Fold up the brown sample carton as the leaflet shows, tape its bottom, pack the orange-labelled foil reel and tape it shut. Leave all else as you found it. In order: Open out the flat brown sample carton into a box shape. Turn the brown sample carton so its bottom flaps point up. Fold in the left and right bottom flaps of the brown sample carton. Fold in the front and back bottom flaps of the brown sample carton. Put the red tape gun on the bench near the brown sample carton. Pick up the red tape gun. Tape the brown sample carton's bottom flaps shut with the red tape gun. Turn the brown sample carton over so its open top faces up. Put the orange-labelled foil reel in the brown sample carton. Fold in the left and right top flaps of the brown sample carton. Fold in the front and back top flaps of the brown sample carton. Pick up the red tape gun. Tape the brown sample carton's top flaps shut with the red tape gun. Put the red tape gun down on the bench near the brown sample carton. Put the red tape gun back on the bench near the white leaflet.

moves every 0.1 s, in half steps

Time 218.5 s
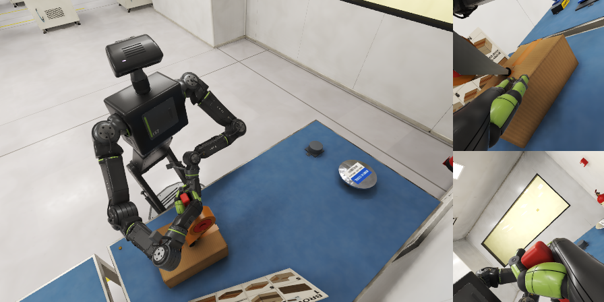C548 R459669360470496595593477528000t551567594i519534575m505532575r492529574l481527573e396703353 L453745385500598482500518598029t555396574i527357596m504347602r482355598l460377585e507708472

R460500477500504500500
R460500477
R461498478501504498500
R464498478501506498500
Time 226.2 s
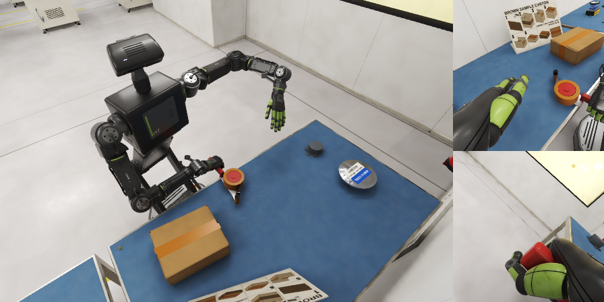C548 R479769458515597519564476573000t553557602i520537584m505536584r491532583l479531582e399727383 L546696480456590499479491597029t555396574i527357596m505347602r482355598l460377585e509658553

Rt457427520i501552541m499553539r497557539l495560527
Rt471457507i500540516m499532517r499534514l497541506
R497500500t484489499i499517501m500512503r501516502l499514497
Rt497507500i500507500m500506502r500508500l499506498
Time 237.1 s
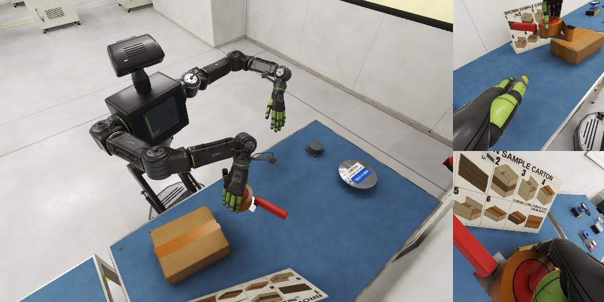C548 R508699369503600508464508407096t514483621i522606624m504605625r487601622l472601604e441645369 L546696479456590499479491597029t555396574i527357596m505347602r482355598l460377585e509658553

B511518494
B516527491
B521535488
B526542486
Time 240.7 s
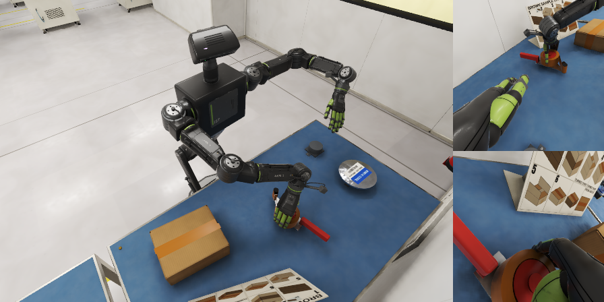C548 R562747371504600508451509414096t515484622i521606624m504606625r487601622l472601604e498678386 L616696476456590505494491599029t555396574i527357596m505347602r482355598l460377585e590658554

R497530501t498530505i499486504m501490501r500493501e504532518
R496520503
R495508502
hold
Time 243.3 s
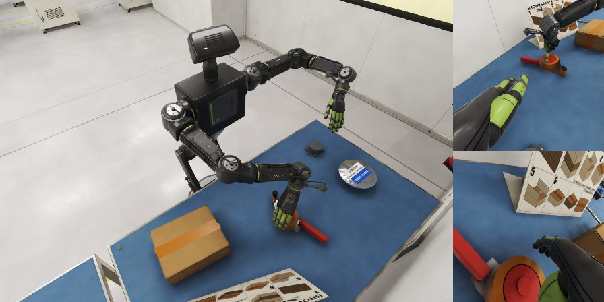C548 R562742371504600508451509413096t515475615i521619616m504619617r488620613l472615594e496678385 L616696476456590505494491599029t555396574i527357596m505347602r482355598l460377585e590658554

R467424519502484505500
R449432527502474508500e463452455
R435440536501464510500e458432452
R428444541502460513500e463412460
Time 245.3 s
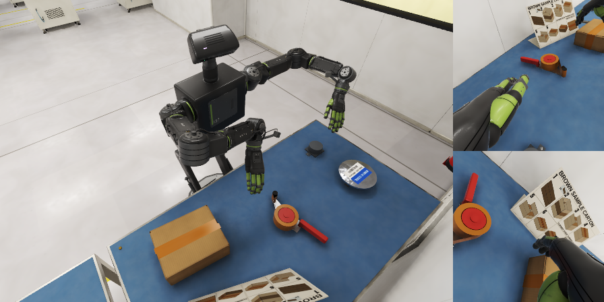C548 R521705394474597502524508403096t515475615i521619616m504619617r488620613l472615594e472631370 L616696476456590505494491599029t555396574i527357596m505347602r482355598l460377585e590658554

hold
hold
hold
hold
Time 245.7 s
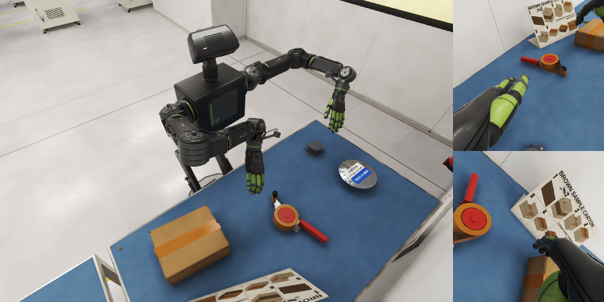C548 R521705394474597502524508403096t515475615i521619616m504619617r488620613l472615594e472631370 L616696476456590505494491599029t555396574i527357596m505347602r482355598l460377585e590658554

done
